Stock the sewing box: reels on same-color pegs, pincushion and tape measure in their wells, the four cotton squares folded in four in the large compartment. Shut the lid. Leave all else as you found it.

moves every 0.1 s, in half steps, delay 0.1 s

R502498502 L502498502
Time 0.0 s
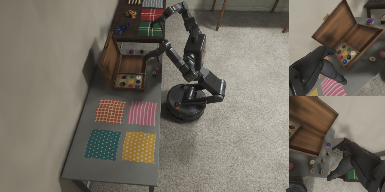C552 R528787685500600500406500534096t515488623i521606624m504606625r487607622l472604602e593762741 L515799583500600500594500466096t515512623i521394624m504394625r487393622l472396602e588791531

R502500502
Re500496500 L500500502e500500496
R500500502e500490502 Le499496494
R500500502e502484502 Le501492492
Re502480504 L502500502e501490490
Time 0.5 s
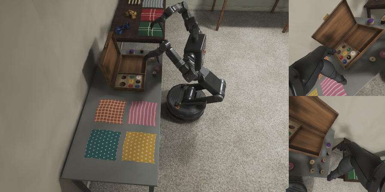C552 R528788685500600500406500534096t515488623i521606624m504606625r487607622l472604602e593760741 L515799583500600500594500466096t515512623i521394624m504394625r487393622l472396602e588790530

Re502476504 Le501488488
Re503472506 Le501486488
Re504470504 Le501484486
Re504468504 Le501484488
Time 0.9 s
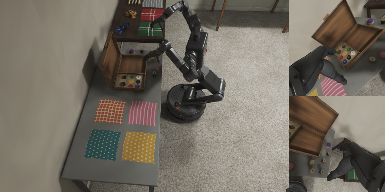C552 R528788685500600500406500534096t515488623i521606624m504606625r487607622l472604602e594755743 L515799583500600500594500466096t515512623i521394624m504394625r487393622l472396602e589787528

Re502468504 Le501484488
Re502468504 Le503482488
Re502466504 Le505480489
Re502466502 Le507478489
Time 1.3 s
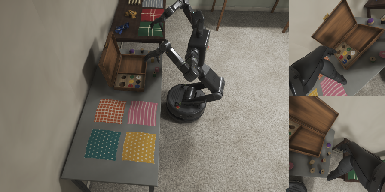C552 R528788685500600500406500534096t515488623i521606624m504606625r487607622l472604602e595748743 L515800583500600500594500466096t515512623i521394624m504394625r487393622l472396602e589783525

R502498504e500468502 Le509474491
Re498472502 Le511472493
R500498502e498476500 L500496502e512472495
Re498480498 Le510474497
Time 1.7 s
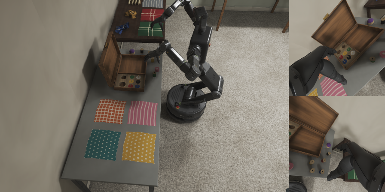C552 R528788685500600500406500534096t515488623i521606624m504606625r487607622l472604602e595742744 L515800583500600500594500466096t515512623i521394624m504394625r487393622l472396602e591777524

Re500484498 Le510478497
R502496502 L502496502
hold
hold
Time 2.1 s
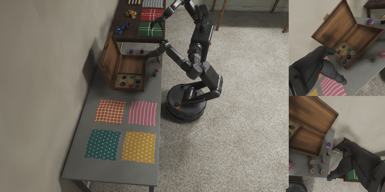C552 R528788685500600500406500534096t515488623i521606624m504606625r487607622l472604602e595740744 L515800583500600500594500466096t515512623i521394624m504394625r487393622l472396602e592775524

hold
R500498502
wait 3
Li501500500r500508501l500501501
Li502500500m501500500r500538496l502520507
Lm502500500r502563471l505552498
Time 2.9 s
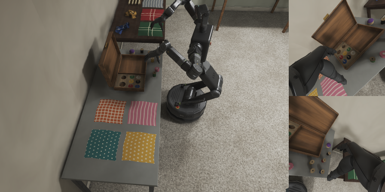C552 R528788685500600500406500534096t515488623i521606624m504606625r487607622l472604602e595740744 L515799583500600500594500466096t515512623i522395624m504394625r487408623l472401605e592775524

Li502500500r502553451l507562471
Lr502525452l505540452
Ll502513463
Lr501500491l500499485
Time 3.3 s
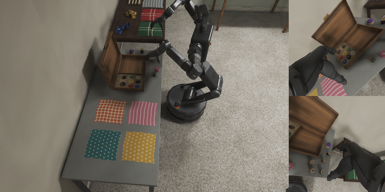C552 R528788685500600500406500534096t515488623i521606624m504606625r487607622l472604602e595740744 L515799583500600500594500466096t515512623i524395624m506394625r489460571l479462569e592775524

Ll501500497
R503498506 L501500506t500495501i500509501m500506500r500500499l500499497
R505500514 L501506508t500489501i500514501m500511500
R510504525500498500500 L501516514500502500500t500489501i500513500m500512500
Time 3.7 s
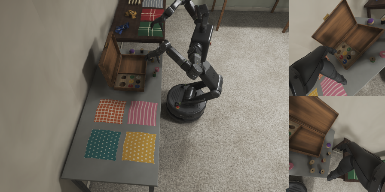C552 R528788686500600500406500534096t515488623i521606624m504606625r487607622l472604602e596740745 L515800583500600500594500466090t515507624i524404626m506400625r490460567l478461560e592775524

R516508539 L504526522500504500500t500487500i500511500m500512500
R521510552500496500500 L505536528500504500500t500489500i500505500m500511500
R524512562 L505546532500504500500t500495500i500504500m500505500
R527514568500496500500 L503550536498506500500t500498500i500501500m501500500
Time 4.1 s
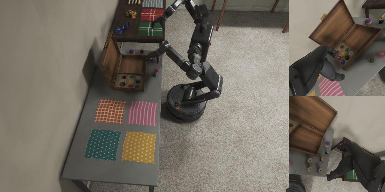C552 R532790695500600500405500532096t515488623i521606624m504606625r487607622l472604602e601743754 L516807588500600500593500464065t515493624i524414625m506413625r490460566l478461560e591775524

R527514568498496500500e544518558 L505552536500506500500t500494500i500504500m500502500r500500499l501500499
R527514568500494500500e545518554 L505552534500506500500t500498500i500501500m500502500l501500500
R527512568500496500500 L505552534t500496500i500502500m500503500
R529516568500496500500 L505554536500506500500t500502500i500499500m500501500
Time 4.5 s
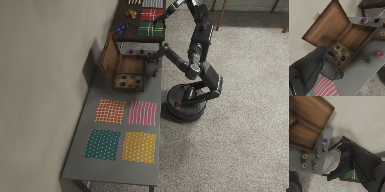C552 R537793707500600500404500529096t515488623i521606624m504606625r487607622l472604602e610747766 L516817594500600500592500460060t515490624i524416625m506414625r490460566l479461559e588777524

R527514568500496500500 L503550536500506502500
R527514568500496500500 L503550534500506500500t500502500
R527514568500496498500 L505552536500506500500i500499500
R529514568500494498500 L505552536
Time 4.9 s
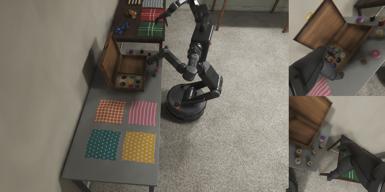C552 R543796721499600500403500526096t515488623i521606624m504606625r487607622l472604602e621755775 L517828601500600500590500457061t515492624i524415625m506415625r490460566l479461560e582783525

R527514568e560534536 L505552536500504500500
R527514568500496500500e561534532 L505550534500506500500
R526514566500496500500e559536529 L505550534500506500500
R528514566500496500500 L505550534500506502500
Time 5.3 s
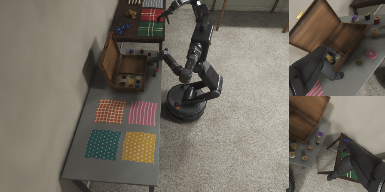C552 R548799734500600500403500523096t515488623i521606624m504606625r487607622l472604602e633762782 L518839608500600500588500453062t515492624i524415625m506415625r490460566l479461560e576792526

R526514566500496500500 L505552534500506502500
R527514568500496500500 L505554534500506500500
R527514568500496500500 L503552534500504500500
R524512562500496500500 L503548532498504500500
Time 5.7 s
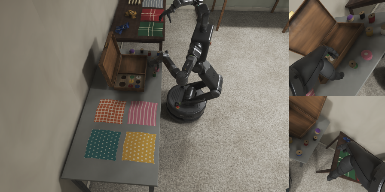C552 R554802748500600499402500520096t515488623i521606624m504606625r487607622l472604602e644771786 L519850615500600500586500450062t515492624i524415625m506415625r490460566l479461560e571802530

R521510554502496500500 L505542528498504500500
R516508541 L504532520500504500500
R511506527500498500500 L501520512
R505502514 L501510506
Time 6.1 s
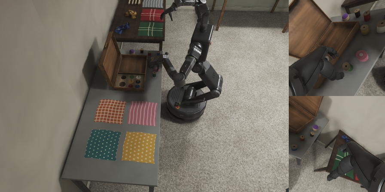C552 R558805758500600500402500517096t515488623i521606624m504606625r487607622l472604602e651777787 L520859620500600500585500447062t515492624i524415625m506415625r490460566l479461560e568810532

L500504502
R500498500
hold
hold
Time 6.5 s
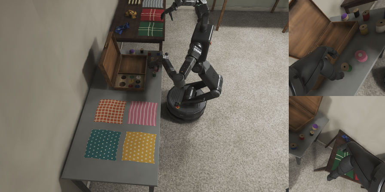C552 R559805759500600500401500517096t515488623i521606624m504606625r487607622l472604602e652777787 L520859620500600500585500447062t515492624i524415625m506415625r490460566l479461560e568810533

hold
hold
L498498500
hold
hold
L500498500
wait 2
L500502500
L500508500
L500520500
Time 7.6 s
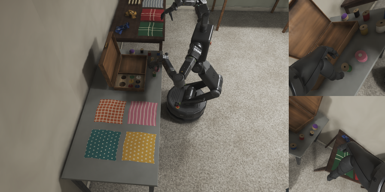C552 R559805759500600500401500517096t515488623i521606624m504606625r487607622l472604602e652777787 L520860620500600500585500447062t515492624i524415625m506415625r490460566l479461560e568811533

L500526500
L502532500
L502538500
L502542500
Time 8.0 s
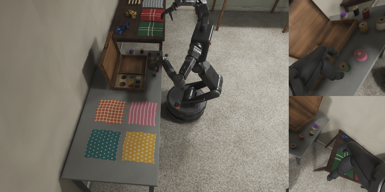C552 R559805759500600500401500517096t515488623i521606624m504606625r487607622l472604602e652777787 L520866620500600500585500448062t515492624i524415625m506415625r490460566l479461560e569813533

L502540498
L500534498
L500530500
L500522500
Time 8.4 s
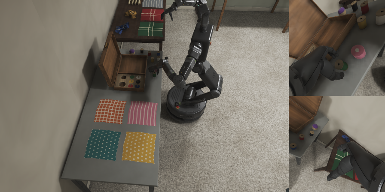C552 R559805759500600500401500517096t515488623i521606624m504606625r487607622l472604602e652777787 L520873620500600500585500447062t515492624i524415625m506415625r490460566l479461560e569816534

L500512500
hold
L500500500
hold
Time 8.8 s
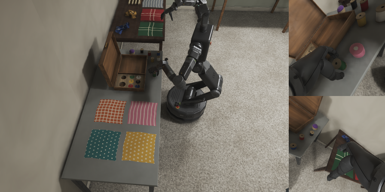C552 R559805759500600500401500517096t515488623i521606624m504606625r487607622l472604602e652777787 L521876620500600500585500447062t515492624i524415625m506415625r490460566l479461560e570817534

hold
Lt500495500i500505500m500505500
hold
Lt500495500i500505500m500505500
Lt500496500i500505500m500505500
Lt500496500i500505500m500505500
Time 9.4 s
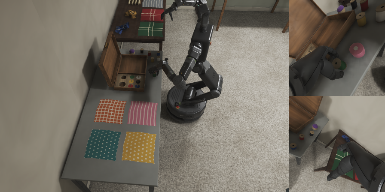C552 R559805759500600500401500517096t515488623i521606624m504606625r487607622l472604602e652777787 L521876620500600500585500447050t515486624i524421625m506421625r490460566l479461560e570817534

Lt500496500i500505500m500505500
Lt500496500i500505500m500505500
Lt500496500i500505500m500505500
Lt500496500i500505500m500505500
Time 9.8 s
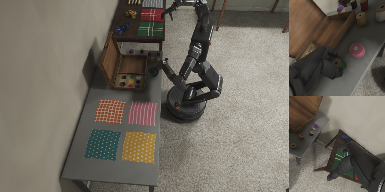C552 R559805759500600500401500517096t515488623i521606624m504606625r487607622l472604602e652777787 L521876620500600500585500447040t515482624i524427625m506427625r490460566l479461560e570817534

Lt500496500i500505500m500505500
Lt500496500i500505500m500505500
Lt499500500i500501500m500505500
Lt500495499i499502499m500502499
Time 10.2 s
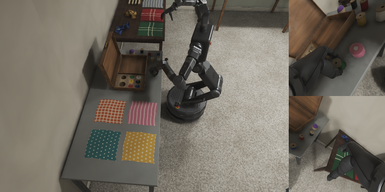C552 R559805759500600500401500517096t515488623i521606624m504606625r487607622l472604602e652777787 L521876620500600500585500447033t515480625i524432626m506433626r490460566l479461560e570817534

Lt501486497i499506498m500505498r500499498l500500498
Lt502477494i499510497m500508496r500500497
Lt502476494i499511497m500510496r500500497l501500497
Li498512497m500511496r500500497
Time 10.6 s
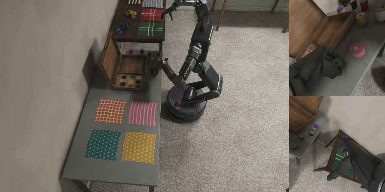C552 R559805759500600500401500517096t515488623i521606624m504606625r487607622l472604602e652777787 L521876620500600500585500447030t516477624i524432625m506433625r490460564l479461558e570817534

Li498512497r500500497l501499498
Lr500500497l500500498
Lt501484496i499509498m500507497r500500497l500500498
Ll500500498
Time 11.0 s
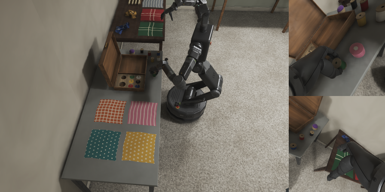C552 R559805759500600500401500517096t515488623i521606624m504606625r487607622l472604602e652777787 L521876620500600500585500447029t516477624i524432625m506433625r490460560l479460555e570817534

L500498500r500499497l500499498
L500490500m499507498l500499498
L500480500
L500464500
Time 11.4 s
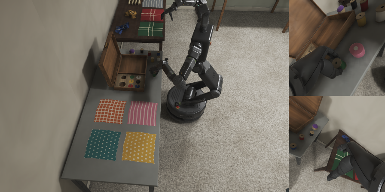C552 R559805759500600500401500517096t515488623i521606624m504606625r487607622l472604602e652777787 L521875620500600500585500447030t516477624i524432625m506433625r490459557l478459552e570816534

L500450500r500499499l500499499
L498436500
L496428500
L484430498500498498500t500484496r499498499
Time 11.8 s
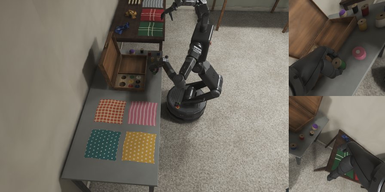C552 R559805759500600500401500517096t515488623i521606624m504606625r487607622l472604602e652777787 L520862620500600500585500448030t516477624i524432625m506433625r490459556l478458551e569811533

L469438495500494498500
L451458491500488500500
L441478490500486500500
L435490488500484500500e478514518
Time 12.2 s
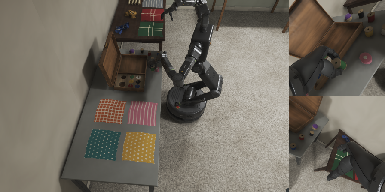C552 R559805759500600500401500517096t515488623i521606624m504606625r487607622l472604602e652777787 L513854619500600500588500452030t515477624i524432625m506433625r490457556l478458551e565812535

L435494490500484500500
L435496488500484500500
L435498488500484500500
L435498488500484502500
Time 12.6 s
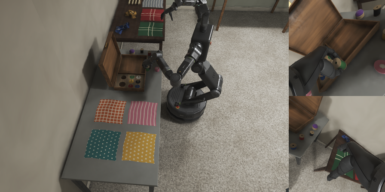C552 R559805759500600500401500517096t515488623i521606624m504606625r487607622l472604602e652777787 L500853616501600500593499462030t515477624i524432625m506433625r490457556l478458551e560815540

L433496488500484502500
L435496488500484500500
L434496486500484500500
L435498488500484502500
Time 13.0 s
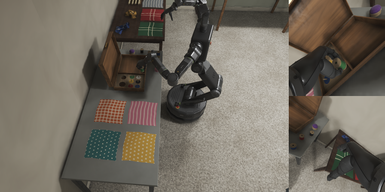C552 R559805759500600500401500517096t515488623i521606624m504606625r487607622l472604602e652777787 L486852614501600500596499473030t515477624i524432625m506433625r490457556l478458551e555819546

L435496488498484502500
L435496488498484502500t501482496i499510498m500509497
L437496488500484500500
L445498489500486500500t502480495i499511497m500510496
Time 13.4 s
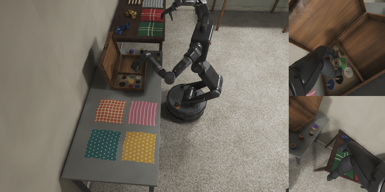C552 R559805759500600500401500517096t515488623i521606624m504606625r487607622l472604602e652777787 L472852612500600500599500484030t515477624i524432625m506433625r490457556l478458551e549821553

L453496490500488502500t502477494i498512497m500511496
L467496493500492502500t502480495i498510497m500509497
L482496496t501484497i499508498m500507498
hold
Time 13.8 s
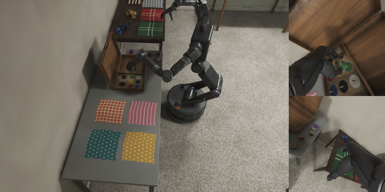C552 R558805759500600500401500517096t515488623i521606624m504606625r487607622l472604602e652777787 L463852610501600501600499492030t515477624i524432625m506433625r490457556l478458551e546821558

L500498500500498502500t501484496m500507497
hold
hold
hold
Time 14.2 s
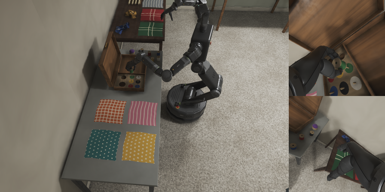C552 R559805759500600500401500517096t515488623i521606624m504606625r487607622l472604602e652777787 L463852610500600501600500493030t515478624i524432625m506433625r490457556l478458551e546821558

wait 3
L502496498
hold
hold
L502498500
hold
L502500500
L502504500
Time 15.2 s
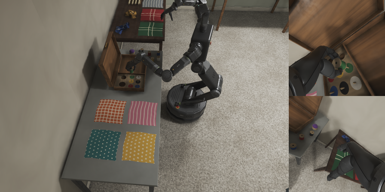C552 R559805759500600500401500517096t515488623i521606624m504606625r487607622l472604602e652777787 L463852610500600501600500493030t515478624i524432625m506433625r490457556l478458551e546821557

L502510500
L502512500
L500510502t502484497
L500508502
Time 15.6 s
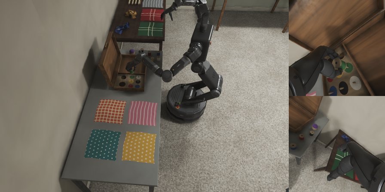C552 R559805759500600500401500517096t515488623i521606624m504606625r487607622l472604602e652777787 L463854610500600501600500493030t515478624i524432625m506433625r490457556l478458551e546822558

L502510500
L502510498
L502510498
L500510500
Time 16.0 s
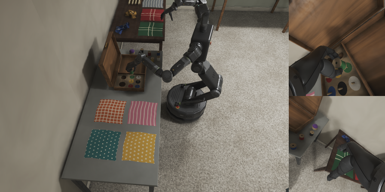C552 R559805759500600500401500517096t515488623i521606624m504606625r487607622l472604602e652777787 L463856610500600501600500493030t516478625i524432625m506433625r490457556l478458551e547823558

L502510500
L502510500
L502510498
L500510500
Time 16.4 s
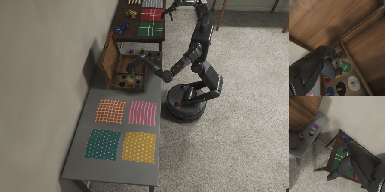C552 R559805759500600500401500517096t515488623i521606624m504606625r487607622l472604602e652777787 L463859610500600501600500493030t516478625i524432625m506433625r490457556l478458551e547824558

L500510500
L502508500
L502508500
L502508500
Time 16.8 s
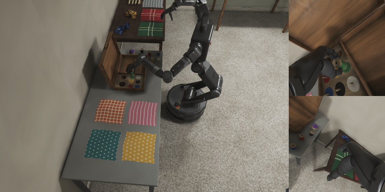C552 R559805759500600500401500517096t515488623i521606624m504606625r487607622l472604602e652777787 L463861610500600501600500493030t516478625i524432625m506433625r490457556l478458551e547825558

L502510500
L502510500
L500510500
L500510500
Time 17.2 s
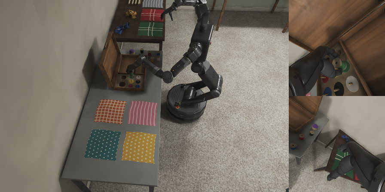C552 R559805759500600500401500517096t515488623i521606624m504606625r487607622l472604602e652777787 L463864610500600501600500493030t516478625i524432625m506433625r490457556l478458551e548826558

L502508500
L502508500
L502510500
L502510500
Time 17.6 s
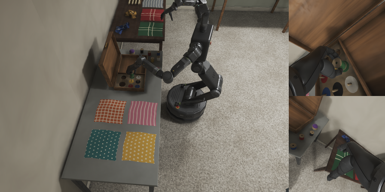C552 R559805759500600500401500517096t515488623i521606624m504606625r487607622l472604602e652777787 L463866610500600501600500493030t516478625i524432625m506434625r490457556l478458551e548827558

L500510500
L500510500
L502510500e498496498
L502508500t501483496i498509498m500506499
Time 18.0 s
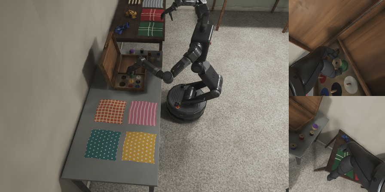C552 R559805759500600500401500517096t515488623i521606624m504606625r487607622l472604602e652777787 L463869610500600500600500493030t516478625i524432625m506433625r490457556l478458551e548827558

L502508500
L502508500
L500498500t502480495i499510497m500508497
L500498500t502479495i499511497m500509497
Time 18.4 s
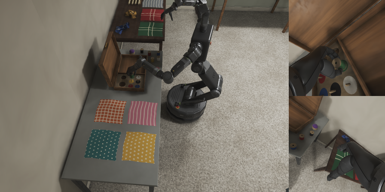C552 R559805759500600500401500517096t515488623i521606624m504606625r487607622l472604602e652777787 L463869610499600501600501493030t515477624i524432626m506433626r490457556l478458551e548827558

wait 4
Lt502482495i498509497m500507497
Lt501492499i499504499m500503499
Lt500501500i500499500m500499500
Lt500501500m500499500
Lt500501500i500498500m500498500
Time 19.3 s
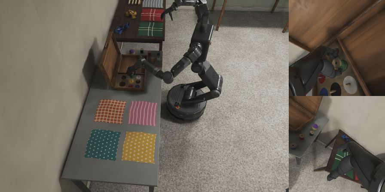C552 R559805759500600500401500517096t515488623i521606624m504606625r487607622l472604602e652777787 L463869610500600501600500493034t515480625i524431625m506431626r490457556l478458551e548827558

Lt500502500i500498500m500498500
L502498500t500504500i500495500m500495500
Lt500509500i500490500m500489500r500501502l500500503
Lt500507500i500490500m500489500r500502506l501502505
Lr500501505l501503504
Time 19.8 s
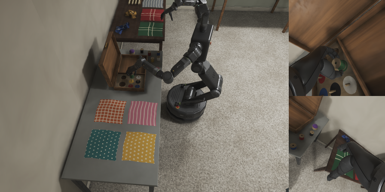C552 R559805759500600500401500517096t515488623i521606624m504606625r487607622l472604602e652777787 L463869610500600501600500493051t515487625i524421625m506421626r490458558l478459554e548827558

Lt500501500r501503504l501502504
Lr500502504l500501504
Lr500501503l500500503
Lr500500502
